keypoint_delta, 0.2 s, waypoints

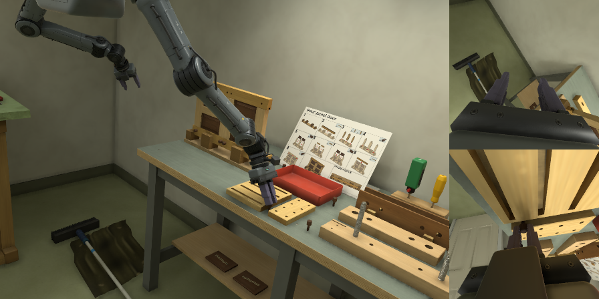R 234 609 1199, 38 85 -38, 71 0 71, 15. L -417 414 1909, 24 79 57, 96 -30 0, 58. Base. Camera 1452, 4 34 94, 99 -12 0

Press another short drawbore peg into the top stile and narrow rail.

R500500500510500510489500489 L500500500 B500500500
